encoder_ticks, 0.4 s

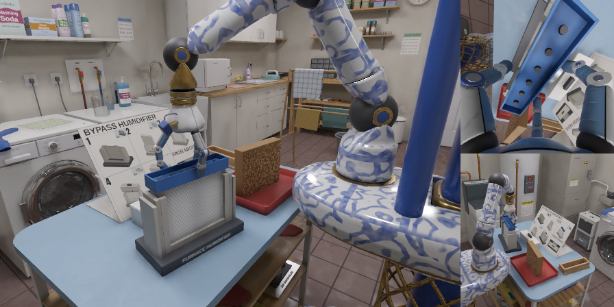R joints -35 26 12 97 -6 57 61, 397 331 1036, 0 0 -100, 98 -20 0, 89, tips 0 -53 146, 45 27 146, -45 26 146. Torso joints 586. Base. Camera -57 785 1294, 55 -76 -34, -81 -58 -1
1648,2348,2185,3153,1980,2698,2739,89,0,-53,146,45,27,146,-45,26,146,586,0,0,2048

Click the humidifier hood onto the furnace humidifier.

1668,2326,2184,3084,1990,2787,2709,90,0,-53,146,46,27,146,-46,27,146,586,0,0,2048
